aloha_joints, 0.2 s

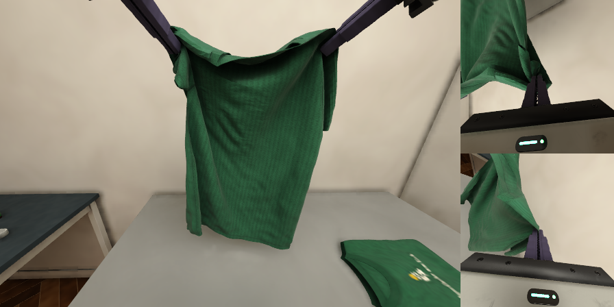R joints -25 140 68 68 124 -66 -49, 568 -222 1515, 79 39 -47, 60 -37 71, 3. L joints 146 31 -93 72 -79 73 -151, 568 128 1516, 83 -28 -47, 32 95 1, 3. Torso joints 396. Base. Head 0 20. Camera 163 -1 1406, 94 0 -34, 0 -100 0
[2.547, 0.539, -1.626, 1.251, -1.379, 1.274, -2.637, 0.03, -0.433, 2.437, 1.180, 1.187, 2.171, -1.156, -0.855, 0.02, 0.396, 0.000, 0.000, 0.000, 0.000, 0.349]

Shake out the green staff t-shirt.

[2.530, 0.545, -1.634, 1.231, -1.394, 1.266, -2.656, 0.00, -0.422, 2.457, 1.180, 1.196, 2.211, -1.182, -0.759, 0.00, 0.396, 0.000, 0.000, 0.000, 0.000, 0.351]
